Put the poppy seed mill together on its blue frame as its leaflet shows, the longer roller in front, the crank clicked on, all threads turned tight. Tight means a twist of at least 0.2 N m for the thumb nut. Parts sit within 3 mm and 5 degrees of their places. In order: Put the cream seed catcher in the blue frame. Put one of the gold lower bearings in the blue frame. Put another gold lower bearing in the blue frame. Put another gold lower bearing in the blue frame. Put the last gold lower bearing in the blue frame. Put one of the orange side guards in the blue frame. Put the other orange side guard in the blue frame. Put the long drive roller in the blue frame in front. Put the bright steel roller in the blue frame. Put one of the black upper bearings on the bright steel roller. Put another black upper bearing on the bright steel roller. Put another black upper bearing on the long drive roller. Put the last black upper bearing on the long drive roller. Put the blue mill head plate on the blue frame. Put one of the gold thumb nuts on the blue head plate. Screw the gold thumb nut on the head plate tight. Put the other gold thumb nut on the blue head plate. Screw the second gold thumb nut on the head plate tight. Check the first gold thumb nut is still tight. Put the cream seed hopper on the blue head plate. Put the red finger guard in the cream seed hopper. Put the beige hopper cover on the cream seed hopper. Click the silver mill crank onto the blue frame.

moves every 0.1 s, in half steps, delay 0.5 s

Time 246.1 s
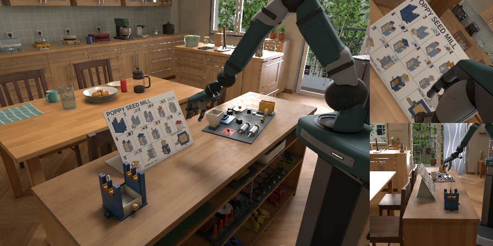C525 R515615515495599510415490551018t516524624i515570625m506544575e586494468

R601500608491548511500
R603500606491548511500
R603502606491548511500
R601502604491546511500
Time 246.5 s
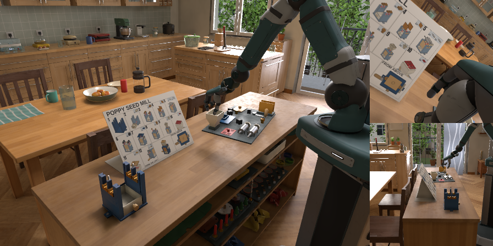C525 R535615536490599502440492579018t516524624i515570625m506544575e594493476

R602502602492546513500
R603500604494544513500
R604500602494542513500
R602500602494542513500
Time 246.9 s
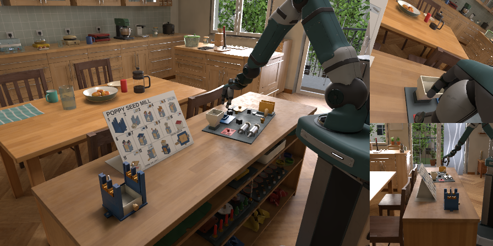C525 R555615558481598499472496596018t516524624i515570625m506544575e602495484

R602500602496542514500
R602502600496540514500
R602502600496538514500
R602500598498538514500
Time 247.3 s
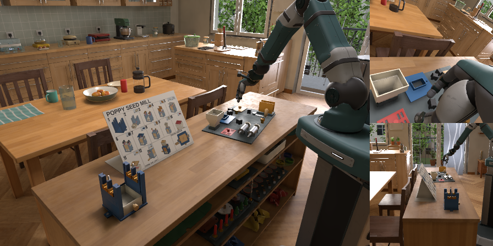C525 R576615580472596501506501600018t516524624i515570625m506544575e609499493

R597500591498534514500
R586502582498530512500
R568502565499524510500
R550500547501518506500
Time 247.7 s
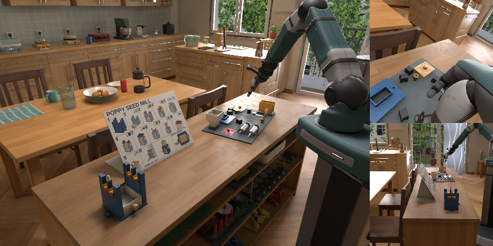C525 R596615601462592507535508593018t516524624i515570625m506544575e617506503

R527500524
hold
R504500501500500500500
hold
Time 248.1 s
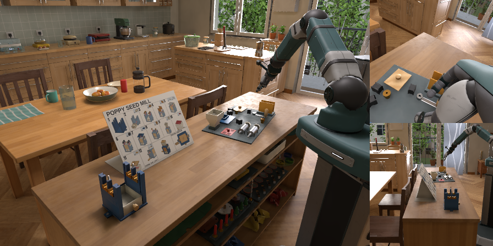C525 R614615620456589514556514582018t516524624i515570625m506544575e624516512

hold
hold
Rt499496501i500505501m499500504
Rt499485502i500516502m499504521
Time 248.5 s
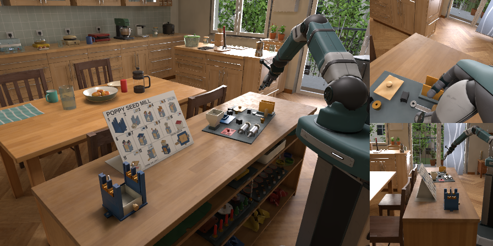C525 R619615624455588517560515579018t516524624i515570625m506544575e627521515

Rt500473501i504524501m498527543
Rt500470497i506526498m499551543
Rt500479496i506519497m500556525
Rt500490497i505511497m502533506
Ri503504499m502517500
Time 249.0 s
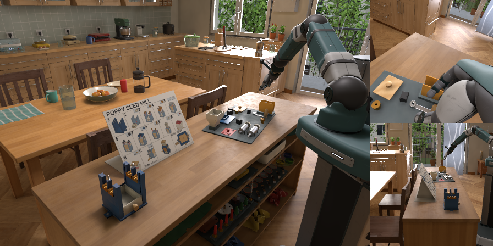C525 R619615625455588517560515579019t515523625i515571626m506543576e627521515

hold
hold
Rm500501500
hold
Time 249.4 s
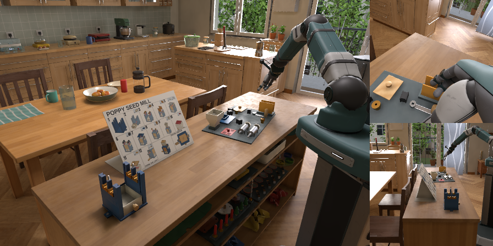C525 R619615625455588517560515579089t515492624i521602625m504590625e627521515

B500500504
B500500514
B500500529
R498500500 B500500543
